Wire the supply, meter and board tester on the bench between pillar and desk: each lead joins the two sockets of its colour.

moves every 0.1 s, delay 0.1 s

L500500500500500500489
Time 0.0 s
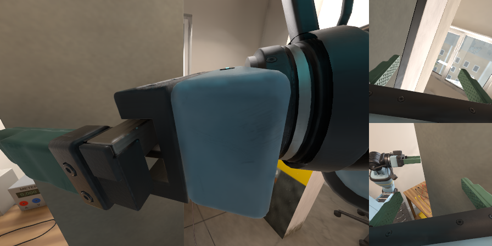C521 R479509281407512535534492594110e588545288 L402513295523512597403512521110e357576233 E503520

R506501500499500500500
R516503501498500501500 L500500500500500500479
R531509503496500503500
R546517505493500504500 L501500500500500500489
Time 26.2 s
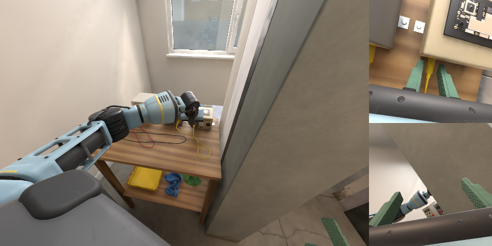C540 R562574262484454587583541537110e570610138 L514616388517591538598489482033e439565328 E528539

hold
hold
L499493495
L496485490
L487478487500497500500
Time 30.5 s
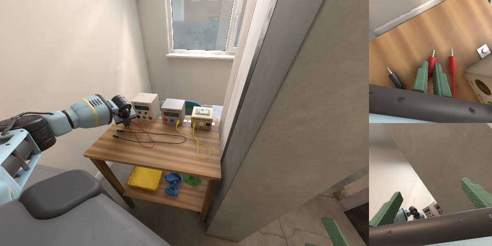C540 R562575262484454587583541537110e570610138 L408624400473588538581500559011e388561312 E528539

hold
L500495497499501500500
L503487493499503500500
L510479491500508501500
L518478489500512501500
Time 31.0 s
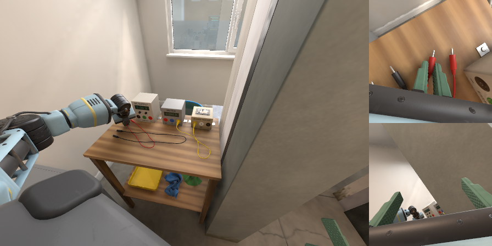C540 R562574262484454587583541537110e570610138 L409622399473589538582500557011e387560311 E528539

L527484490499516501500
L535491492499521502500
L541497493499525502500e501497501
L543499492499526502500e503497503
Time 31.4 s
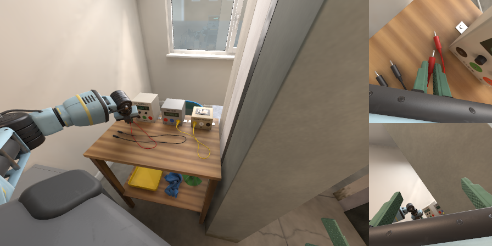C540 R562574262484454587583541537110e570610138 L420614394481588543594503535011e384558310 E528539

L540500493500524502500
L536501494500522501500
L528501497499518501500
L520502500499514501500
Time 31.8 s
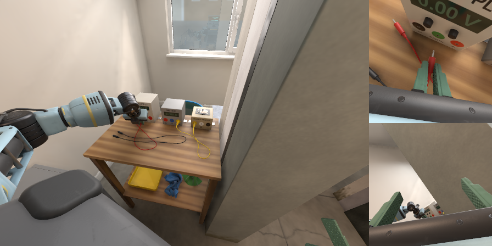C540 R562574262484454587583541537110e570610138 L438614391496588547600506499011e386557311 E528539

L512503504500510501500
L505504507500506500500
hold
hold
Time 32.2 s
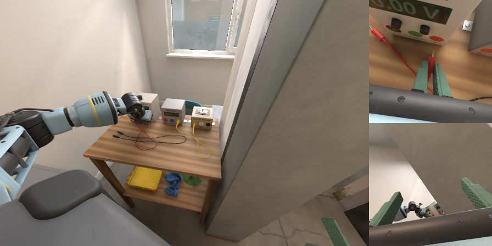C540 R562574262484454587583541537110e570610138 L444615393502588547598507482011e389558313 E528539

L499500500501500500500
hold
L500500500
hold
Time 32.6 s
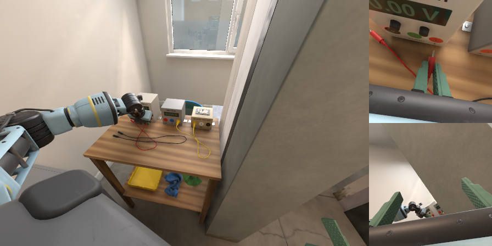C540 R562574262484454587583541537110e570610138 L444616393503588548598507482011e388558313 E528539

hold
hold
L501500500
hold
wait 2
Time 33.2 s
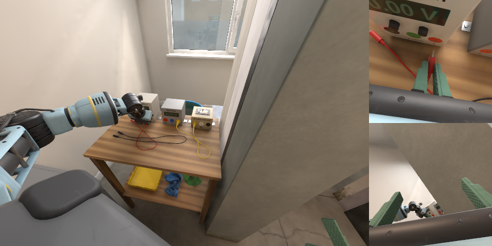C540 R562574262484454587583541537110e570610138 L444616393503588548598507482011e389558313 E528539

L500499505499500500500
L501499510
L502500511
L502500510
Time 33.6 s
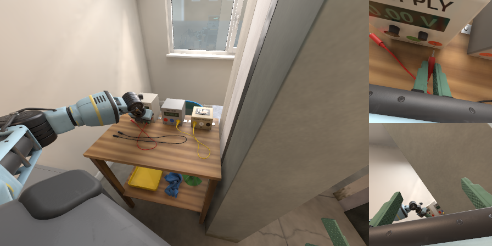C540 R562574262484454587583541537110e570610138 L444615395503588547598507482011e390559314 E528539

L502499511
L502499513
L502499514
L502499514
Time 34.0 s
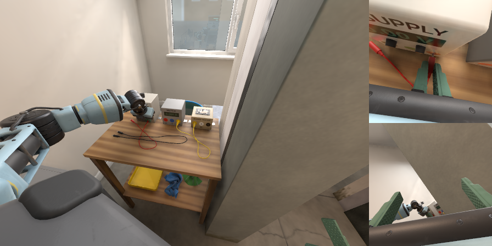C540 R562574262484454587583541537110e570610138 L445615400503589546598507482011e394559317 E528539

L502499512
hold
L501499510503500500500
hold
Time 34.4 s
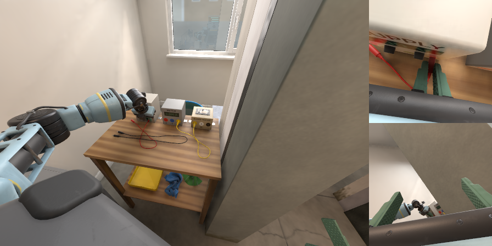C539 R562574262484454587583541537110e570610138 L446616402502590544598507482011e396560318 E528539

hold
L501499504
L500499500
L500499499
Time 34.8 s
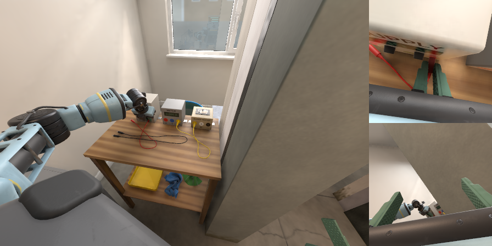C539 R562574262484454587583541537110e570610138 L445615401502589545598507482011e396560318 E528539

hold
hold
L500499499500500500523
hold
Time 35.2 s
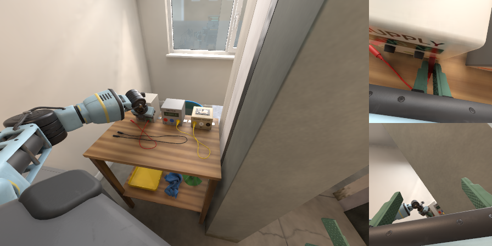C540 R562574262484454587583541537110e570610138 L445615401502589547598507482011e395560317 E528539

L500499499
L500500500
hold
hold
hold
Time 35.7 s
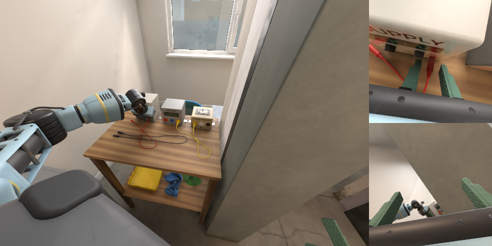C540 R562574262484454587583541537110e570610138 L445615401502589546598507482034e395560317 E528539

hold
L499494495
L497486491500500500495
L490479489501500499500
L481479491501500498487
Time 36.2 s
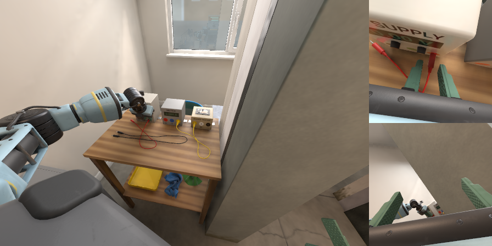C540 R562574262484454587583541537110e570610138 L444611398502588547598507482029e393558316 E528539

L469490502501500496500
L460502514502500494491
L457509520503500494500
L458510521503500494495
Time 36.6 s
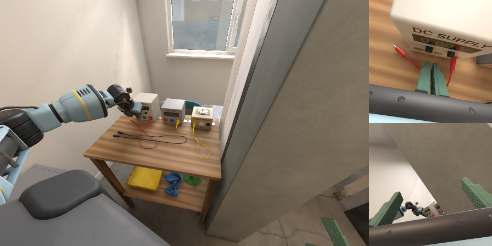C540 R562574262484454587583541537110e570610138 L430608401508587549598501482004e384555310 E528539

L465512521503500495500
L474513520502500497500
L485513516
L492509511501500499500
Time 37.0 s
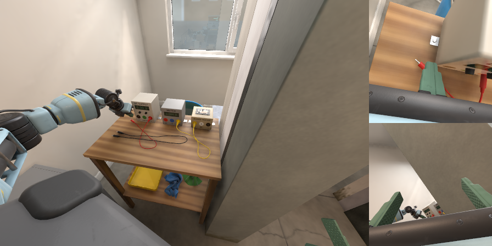C540 R562574262484454587583541537110e570610138 L416614410514584552598495482000e383557309 E528539

L496505505
L498501501
hold
hold
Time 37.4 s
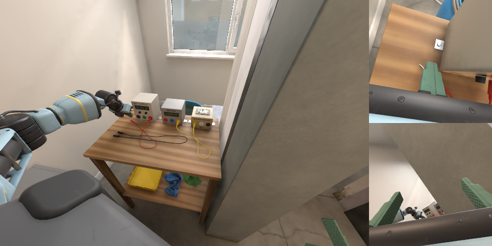C540 R562574262484454587583541537110e570610138 L414615412514584553598495482000e385558310 E528539

L501504504
L501509508
L502512508
L501513506
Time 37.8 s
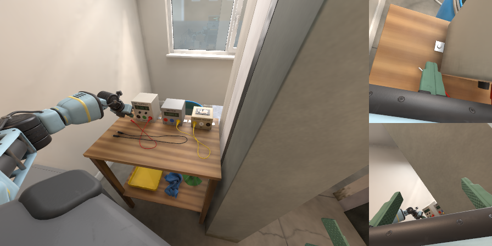C540 R562574262484454587583541537110e570610138 L415618414514584553598495482000e387560311 E528539

L500512503
L500510500
L498506493
L496502486
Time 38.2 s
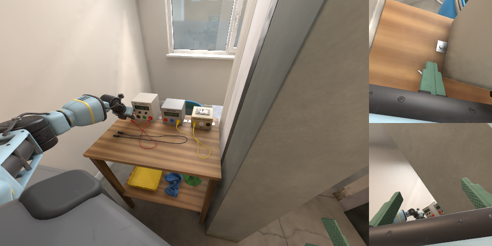C540 R562574262484454587583541537110e570610138 L415623415514584553598495482000e389562313 E528539

L493500481
L493501479
L493502479
L493503480
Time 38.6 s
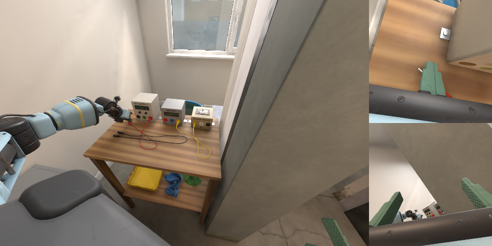C540 R562574262484454587583541537110e570610138 L413622407514583553598495482000e382559307 E528539

L493503481
L495503484
L497503490
hold
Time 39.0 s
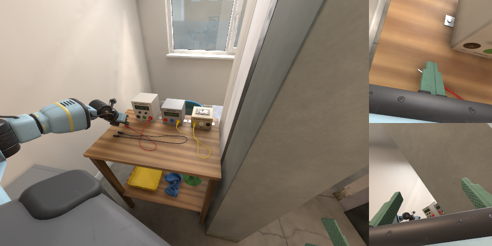C540 R562574262484454587583541537110e570610138 L410622400514583553598495482000e376556302 E528539

hold
hold
L500493501
L500485503499498500510
